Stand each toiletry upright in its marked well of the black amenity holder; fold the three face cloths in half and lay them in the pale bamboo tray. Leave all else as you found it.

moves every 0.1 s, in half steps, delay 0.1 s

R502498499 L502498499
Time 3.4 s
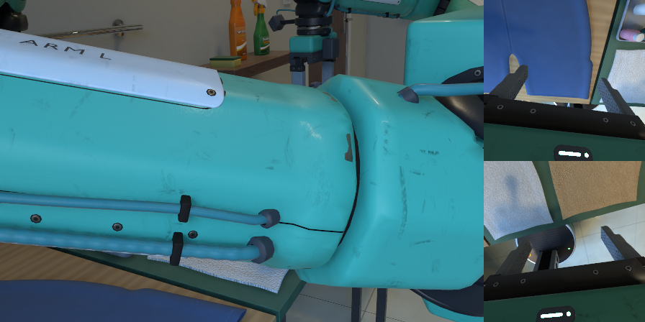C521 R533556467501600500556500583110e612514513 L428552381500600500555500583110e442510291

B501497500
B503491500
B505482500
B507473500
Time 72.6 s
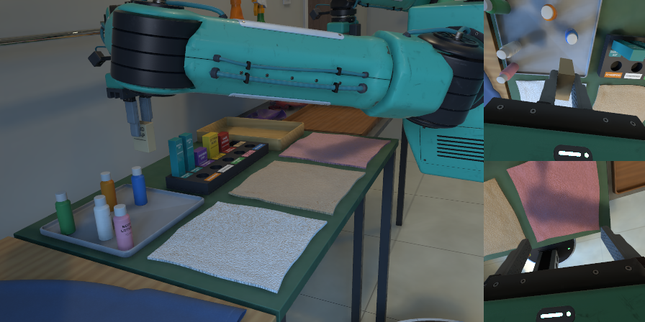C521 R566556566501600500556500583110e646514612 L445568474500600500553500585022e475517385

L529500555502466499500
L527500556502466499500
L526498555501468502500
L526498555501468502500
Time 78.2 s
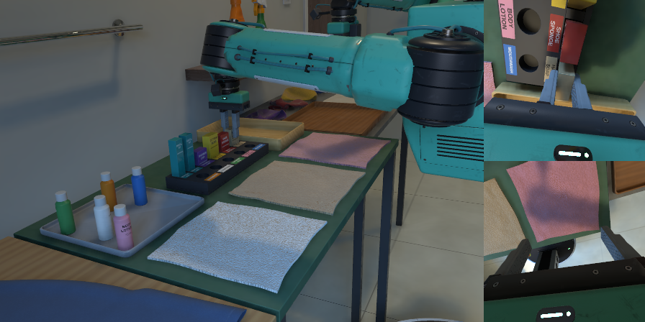C521 R566556566501600500556500583110e646514611 L485599565500600500411500546022e493528473

L501508497
L501504497
L501502497
hold
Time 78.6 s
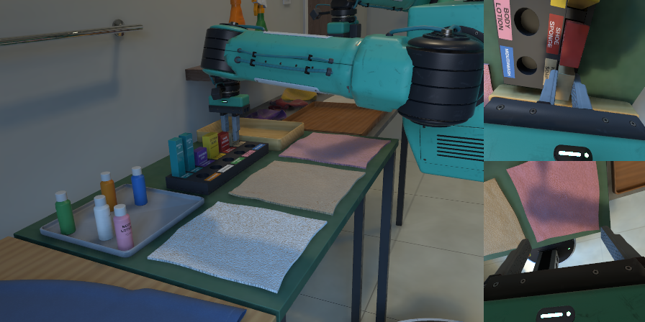C521 R566556566501600500556500583110e646514612 L485601565500600500411500546022e493529473

hold
hold
L501496497500500500518
hold
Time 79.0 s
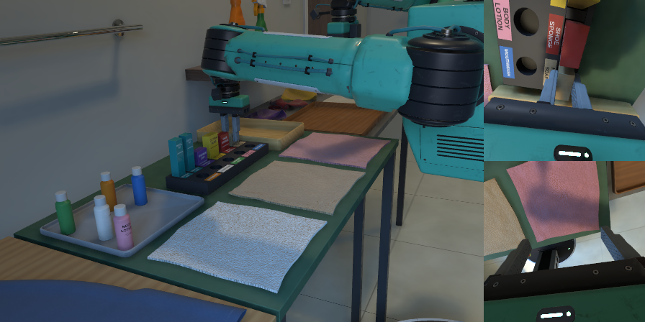C521 R566556566501600500556500583110e646514612 L485601565500600500411500546022e493529473

hold
hold
hold
hold
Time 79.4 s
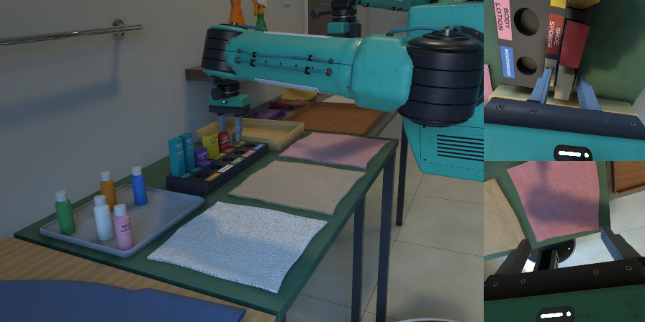C521 R566556566501600500556500583110e646514612 L485601565500600500411500546040e493529474

L502488496500500500506
L502476496
L501456497
L501438497e506468501
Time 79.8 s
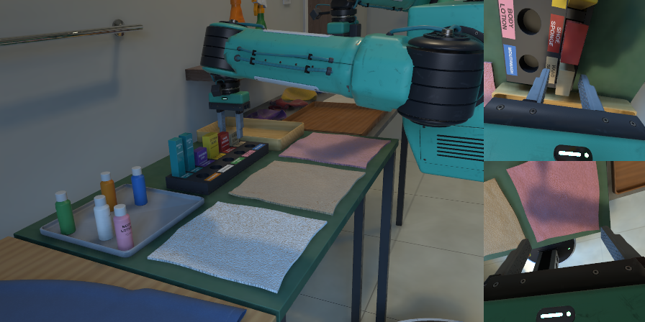C521 R566556566501600500556500583110e646514611 L485597565500600500411500546046e493528473

L501422497e508458502
L499416496500504500500e507462500
L493428483500514500500e497470488
L483446466500526500500e485474474
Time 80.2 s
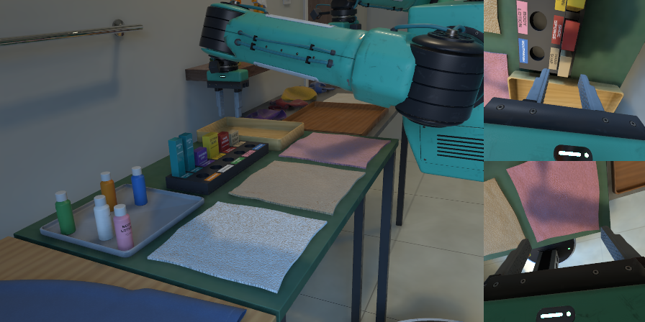C521 R566556566501600500556500583110e646514612 L485581564500600500413500548046e493519472

L474470453500532500500
L468488444500532500500
L465498439500532500500
L465498439500532500500
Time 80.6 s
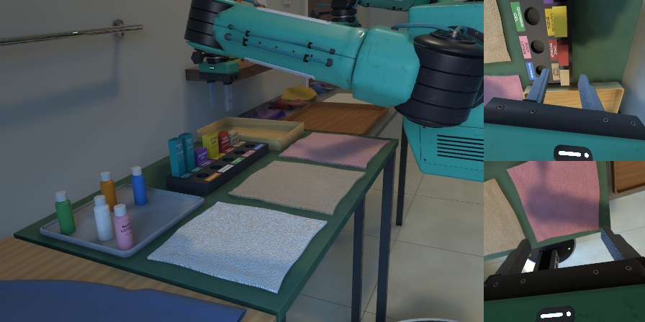C521 R566556566501600500556500583110e646514611 L479576554500600500426500567046e488515463

L467498438500532500500e472498449
L467498438499532498500e475498447
L467498438499532498500e476502449
L467498438500532500500
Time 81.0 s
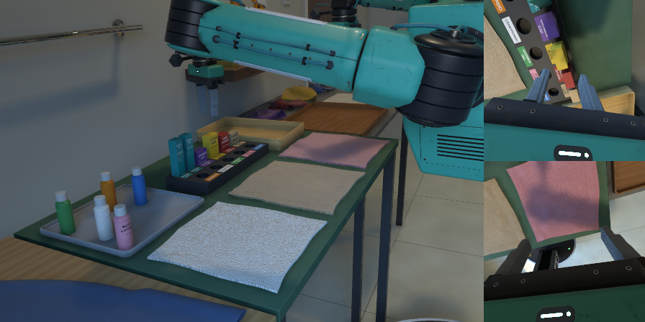C521 R566556566501600500556500583110e646514612 L471576541500600500445500584046e481514450

L465498439500532500500
L468498440500532500500
L468498440500530500500
L465498439500530500500e487502451
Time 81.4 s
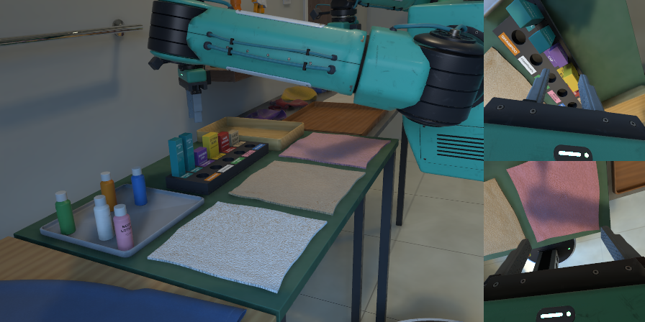C521 R566556566501600500556500583110e646514612 L464576528500600501467499594046e476515437

L465498439500532500500
L468498440498532501500
L468498440498532501500
L466498441500532500500
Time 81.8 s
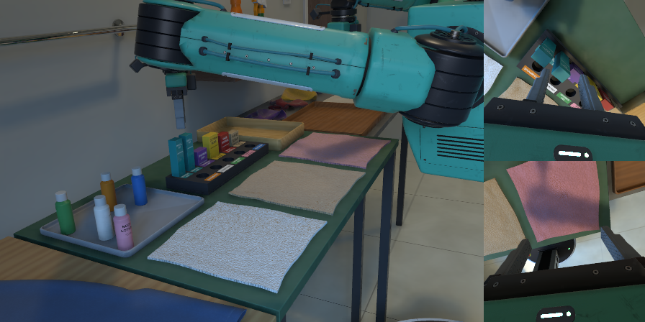C521 R566556566501600500556500583110e646514612 L456576515499600500491500600046e473516425

L465498439500532500500
L467498438499532498500e496504454
L468498440499532498500e498504456
L466498441500532500500e499504455
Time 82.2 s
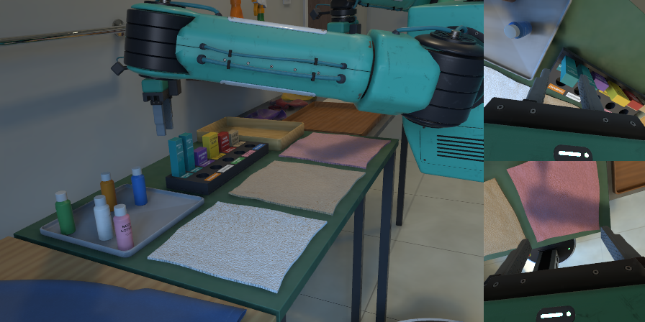C521 R566556566501600500556500583110e646514612 L449576502500600500516500599046e472517413

L465498439500532500500
L466500441500530500500
L467506438498526501500
L468514440498522501500
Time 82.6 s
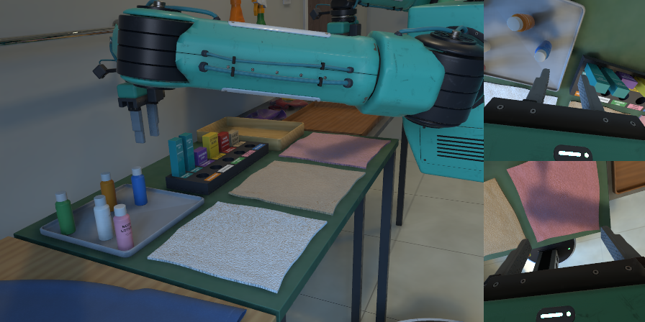C521 R566556566501600500556500583110e646514612 L441576489500600500539500592046e472519402

L475532454500514500500
L483546470e499520484
L492542484e498516497
L498526494e498510504
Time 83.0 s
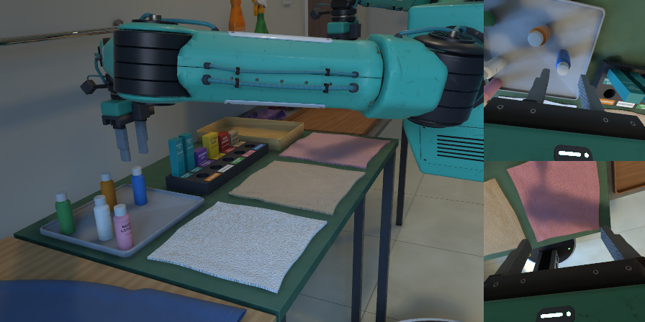C521 R566555566501600500556500583110e646514612 L436584480500600500546500589046e472523395

L502512499
hold
hold
hold
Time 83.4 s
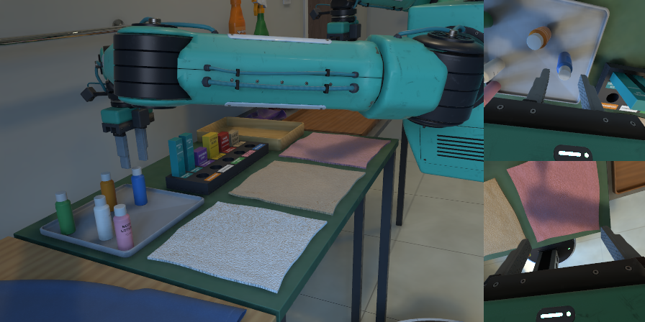C521 R566556566501600500556500583110e646514612 L436587480500600500546500589046e472524395

hold
hold
L503498501
hold
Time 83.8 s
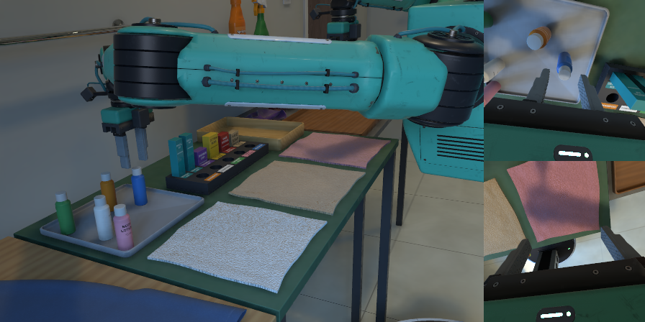C521 R566556566501600500556500583110e646514612 L436586480500600500546500589046e472524395

hold
hold
L502504499
L502514499
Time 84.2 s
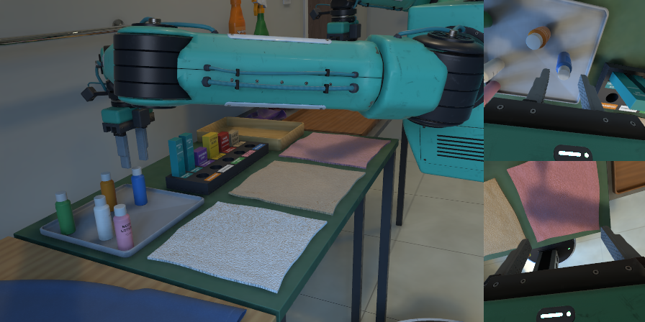C521 R566556566501600500556500583110e646514612 L436587480500600500546500589046e472524395

L502528499
L502538499
L502544499
L500542500
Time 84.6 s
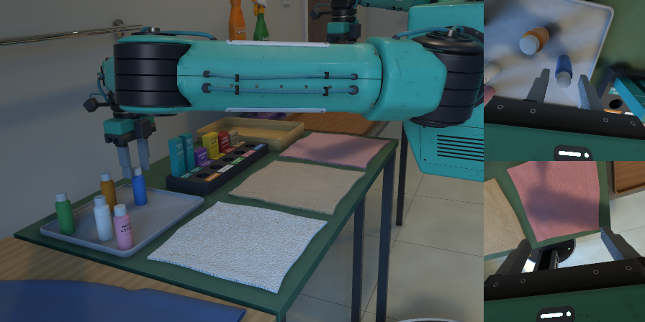C521 R566556566501600500556500583110e646514612 L436594480500600500546500589046e472527395

L502532499
L502518499
L502506499
L502500499
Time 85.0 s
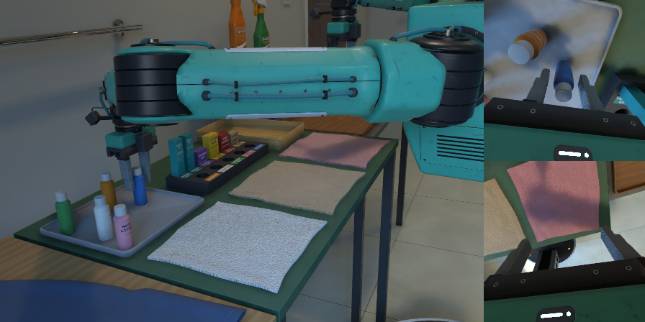C521 R566556566501600500556500583110e646514612 L436600480500600500546500589046e471530396

hold
hold
L502498499500500500496
hold
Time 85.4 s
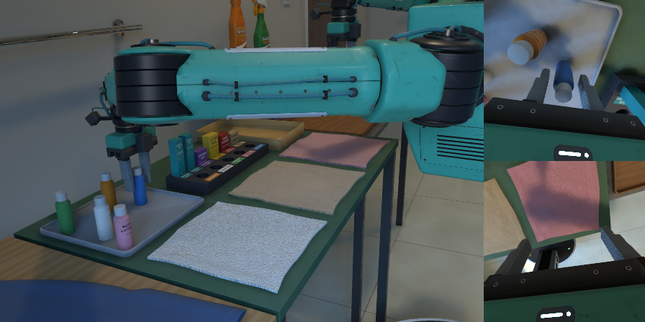C521 R566556566501600500556500583110e646514612 L436600480500600500546500589046e471530396

hold
L502498499500500500496
hold
L502498499501500502496
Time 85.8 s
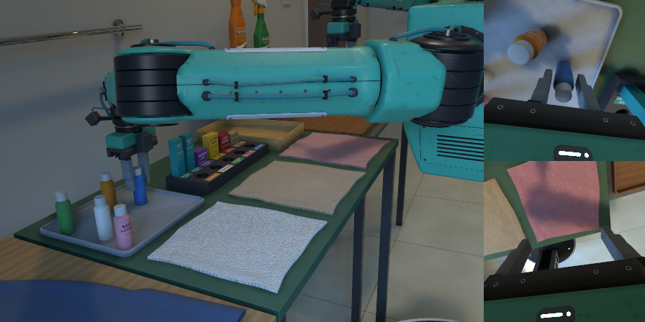C521 R566556566501600500556500583110e646514612 L436600480500600500546500589038e471530396

hold
L502498499500500500496
hold
L502498499500500500496
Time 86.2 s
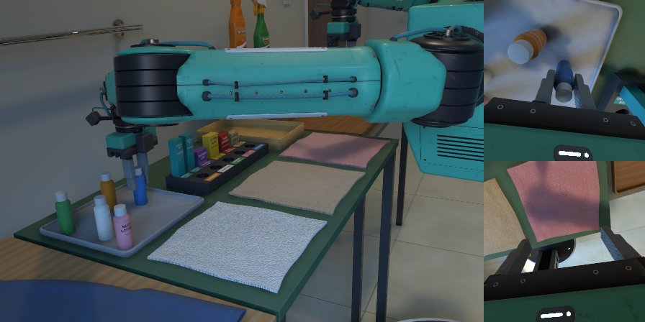C521 R566556566501600500556500583110e646514612 L436600480500600500546500589030e472530395

hold
hold
L500498500500500500496
hold
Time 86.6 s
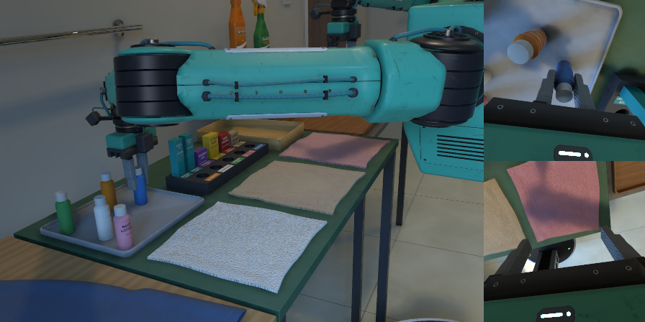C521 R566556566501600500556500583110e646514612 L436600480500600500546500589028e472530395

L502498499
hold
hold
L502490499e501488504
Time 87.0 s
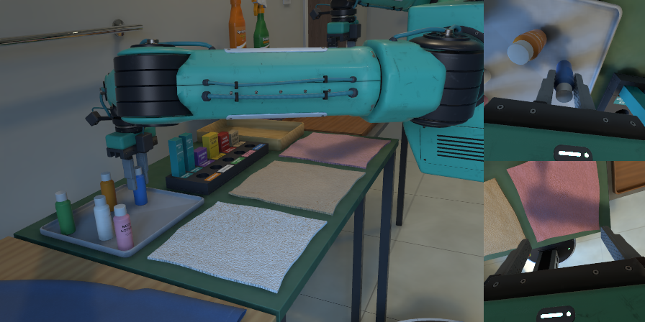C521 R566556566501600500556500583110e646514612 L436600480500600500546500589028e472530396

L502478499e501486504
L502456499e501484502
L502438499e501482502
L502424499e503474501
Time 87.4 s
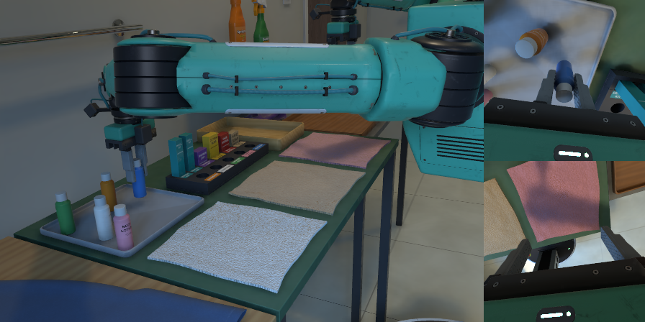C521 R566555566501600500556500583110e646514612 L436594480500600500546500589028e472527395

L502416499e504468502
L502414499e505464504
L504416502
L518428520
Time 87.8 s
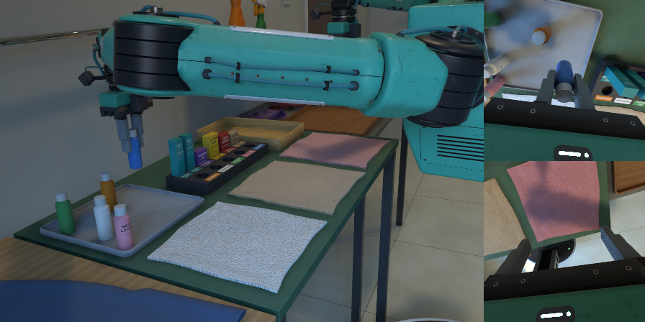C521 R566556566501600500556500583110e646514612 L436576480500600500546500589028e473520395

L535446539
L548470555
L553490563e498488552
L556498564e499490553
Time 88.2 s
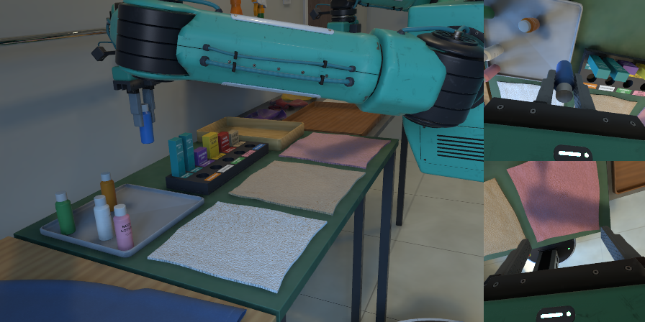C521 R566556566501600500556500583110e646514612 L444566490500600500546500589028e473516400

L556498564e500492555
L556498564e501496559
L554498565e503494563
L554500565
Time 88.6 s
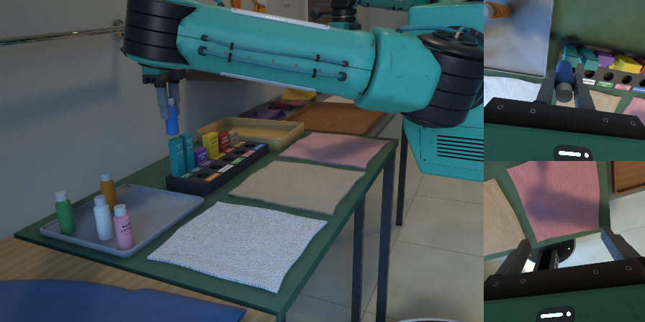C521 R566556566501600500556500583110e646514612 L455566505500600500546500589028e473513412

L556498564
L556498564
L554498565
L556498564e515494567
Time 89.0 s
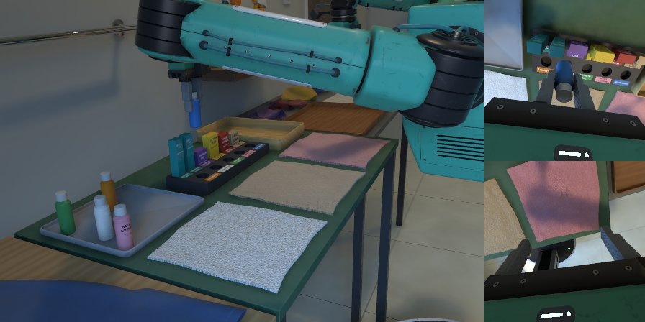C521 R566556566501600500556500583110e646514612 L467567519500600500546500589028e474512425

L556498564e518492564
L556498564e521496568
L556498564e523502571
L553498563e526500569
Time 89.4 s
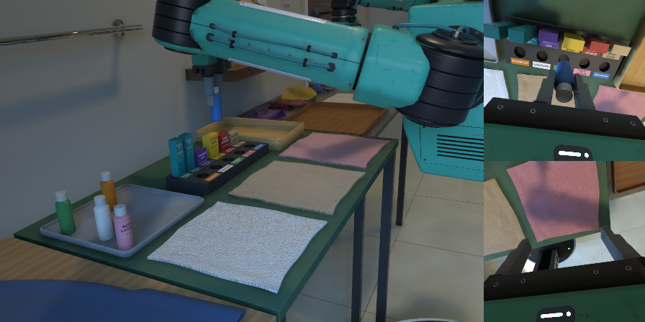C521 R566556566501600500556500583110e646514612 L479567534500600500546500589028e478511440

L553498563
L555498562
L555502562
L549516556
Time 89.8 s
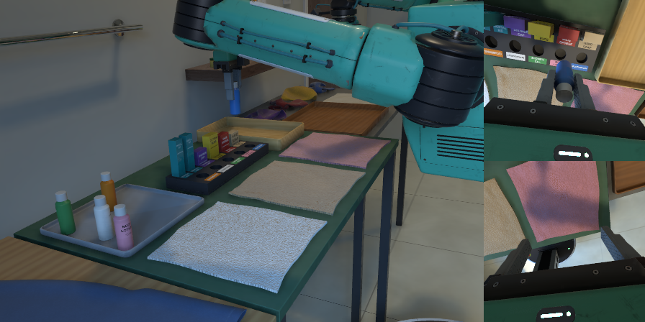C521 R566556566501600500556500583110e646514612 L491567549500600500546500589028e484511454

L540536546e528518553
L524560525
L510574508
L502574499
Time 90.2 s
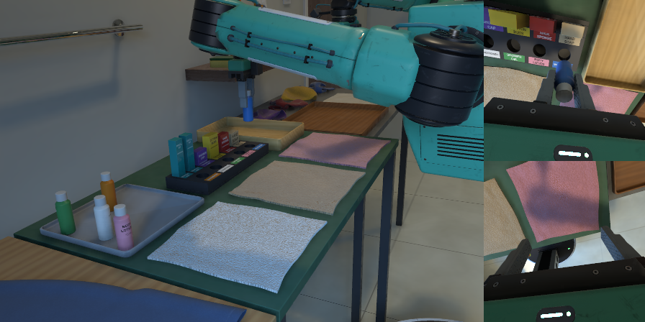C521 R566556567501600500556500583110e646514612 L498577558500600500546500589028e489515465

L501562497
L501542497
L501524497
L501510497
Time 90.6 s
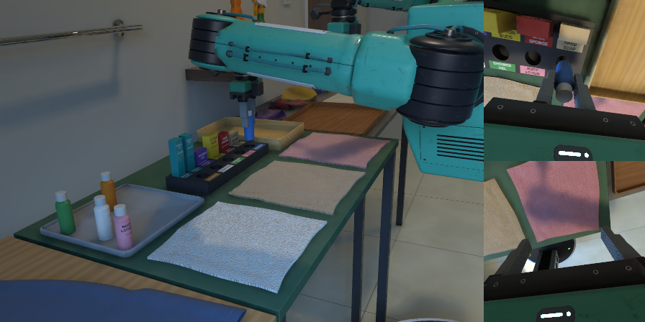C521 R566556566501600500556500583110e646514611 L498589558500600500546500589028e488523466

hold
hold
hold
hold
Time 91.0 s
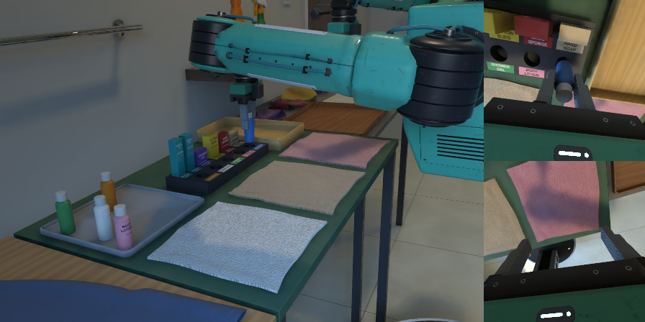C521 R566556566501600500556500583110e646514612 L498590558500600500546500589028e488524466

hold
L499498496
hold
hold
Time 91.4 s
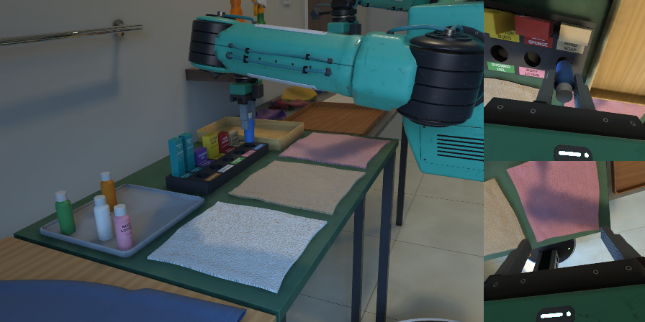C521 R566556566501600500556500583110e646514612 L498590558500600500546500589028e488524466

hold
L502502496e502500503
L501506494e502498503
L499506496
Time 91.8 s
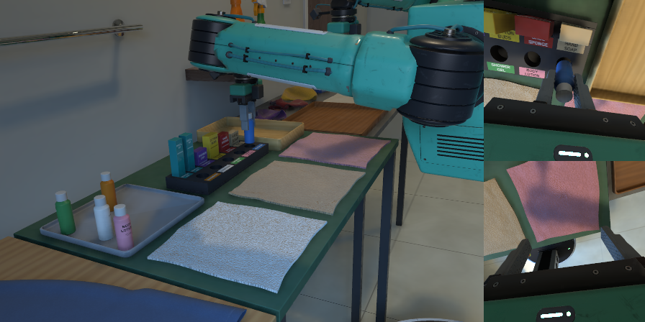C521 R566556566501600500556500583110e646514612 L498591557500600500546500589028e488524466

L501506497
L501508497
L501510497
L501514497
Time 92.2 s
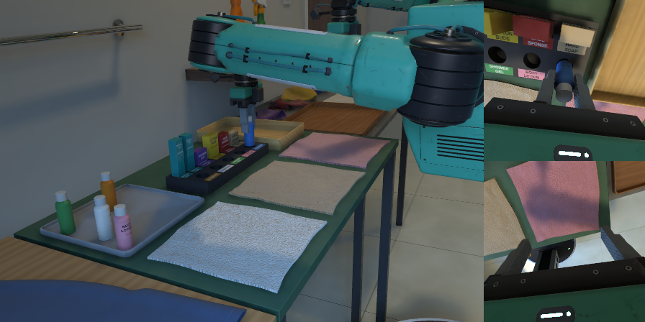C521 R566556566501600500556500583110e646514612 L498593557500600500546500589028e488524466

L501516497
L501516497
L501514497
L501510497
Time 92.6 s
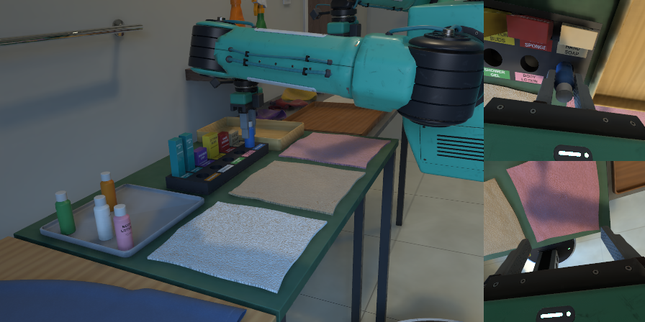C521 R566556566501600500556500583110e646514612 L498597557500600500546500589028e488526466

L501508497
L502504499
L502502499
L501500497
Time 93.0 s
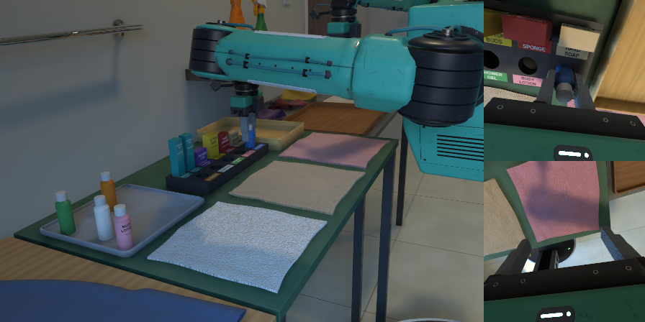C521 R566556566501600500556500583110e646514612 L498599557500600500546500589028e488528466

hold
hold
hold
L501498497500500500517
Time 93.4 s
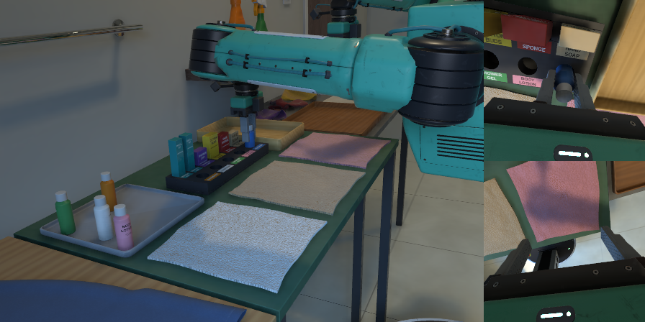C521 R566556566501600500556500583110e646514612 L498599557500600500546500589028e488528466

hold
hold
hold
hold
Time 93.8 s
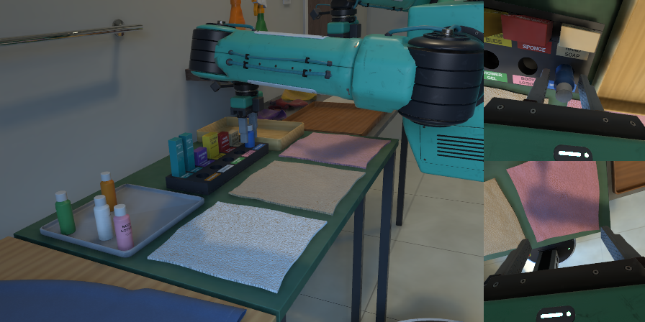C521 R566556566501600500556500583110e646514612 L498599557500600500546500589045e488528466

hold
L501488497
L501474497
L501454497
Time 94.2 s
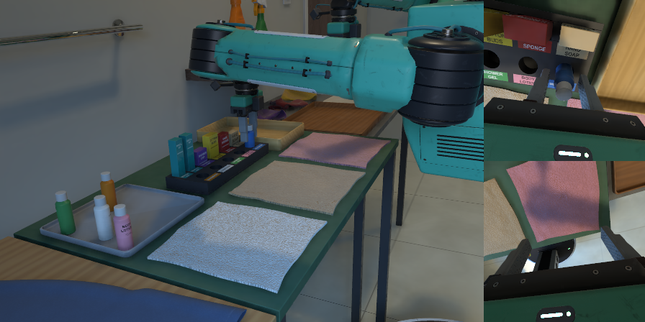C521 R566556566501600500556500583110e646514612 L498598557500600500546500589045e488528466

L499436496e503466498
L496420491
L492418481
L479444454
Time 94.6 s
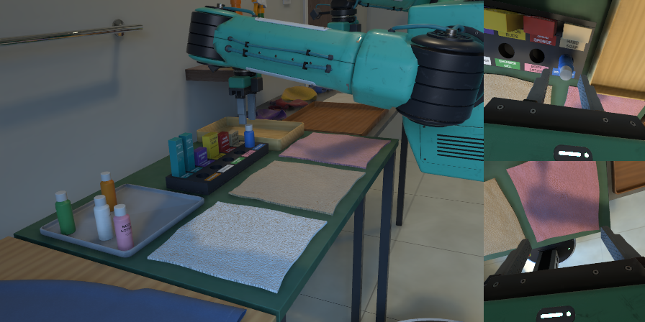C521 R566556566501600500556500583110e646514612 L497583556500600500546500589045e488520465

L467474428e466482434
L461492415e462490424
L462496413e465496420
L462498413e468500423
